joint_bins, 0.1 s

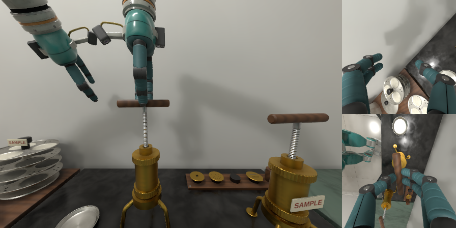R joints 125 14 -82 66 116 -89 51, 406 152 291, 0 -1 -100, 89 45 -1, 9, tips 0 -14 145, 12 12 147, -12 13 146. L joints 72 102 -44 134 -111 77 -70, 458 363 321, 68 19 -71, -40 -71 -57, 71, tips 0 45 145, 12 -43 146, -12 -44 147. Torso joints 477. Camera 197 28 291, 95 29 -14, 29 -96 0

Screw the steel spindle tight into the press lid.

132 130 122 131 134 134 172 0 128 128 128 128 128 128 128 128 128 128 128 128 128 128 128 128 145 128 128 128 128 128 128 128 128 128 128
